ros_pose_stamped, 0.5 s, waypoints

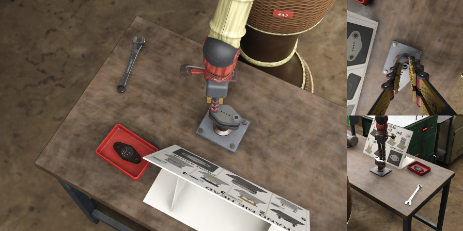R 538 -171 141, -1 0 -100, -100 -5 1, 16. Camera 1139 -167 1356, -41 -8 -91, -15 99 -2
pose: {position: {x: 0.5383, y: -0.1707, z: 0.1405}, orientation: {x: 0.724, y: -0.690, z: -0.002, w: 0.002}}
gripper: {position: 0.0163}

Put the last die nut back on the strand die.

pose: {position: {x: 0.5384, y: -0.1710, z: 0.1370}, orientation: {x: 0.700, y: -0.714, z: -0.003, w: 0.001}}
gripper: {position: 0.0084}
